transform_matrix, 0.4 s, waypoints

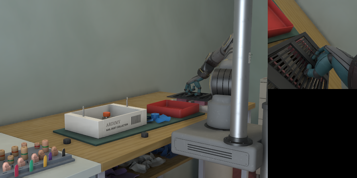R 440 -417 54, -2 0 -100, 100 7 -2, 11, tips 16 22 91, 15 54 92, 5 37 53. Base. Camera -517 1225 385, 63 -76 -15, -77 -63 -1
matrix: -0.068 0.998 -0.017 0.440 0.998 0.068 0.002 -0.417 0.003 -0.017 -1.000 0.054; gripper: 0.011; thumb: 0.016 0.022 0.091; index: 0.015 0.054 0.092; middle: 0.005 0.037 0.053
base: 0.000 0.000 0.000

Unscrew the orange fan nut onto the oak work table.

matrix: -0.068 0.998 -0.017 0.441 0.998 0.068 0.001 -0.413 0.002 -0.017 -1.000 0.099; gripper: 0.033; thumb: 0.013 0.009 0.091; index: 0.013 0.070 0.092; middle: 0.005 0.037 0.062
